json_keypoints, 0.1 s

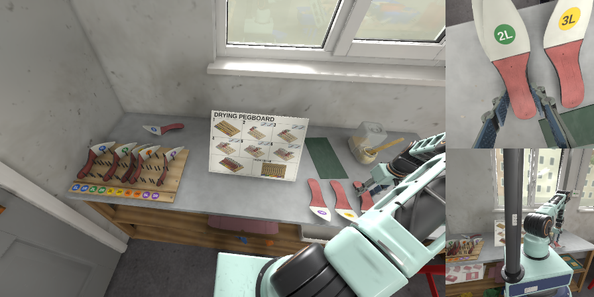R 440 -445 34, 3 -1 -100, -4 100 -1, 46. Base. Head 6 49. Camera -2 143 763, 66 7 -75, 10 -99 0
{"arm": {"points": [436.4, -444.4, 153.5, 441.9, -478.1, 33.8, 439.1, -412.3, 33.3]}, "base": [0.0, 0.0, 0.000], "head": [0.101, 0.852]}

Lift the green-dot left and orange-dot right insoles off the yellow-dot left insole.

{"arm": {"points": [436.5, -444.1, 153.7, 442.0, -482.6, 34.1, 438.9, -407.4, 33.4]}, "base": [0.0, -0.1, 0.000], "head": [0.098, 0.850]}
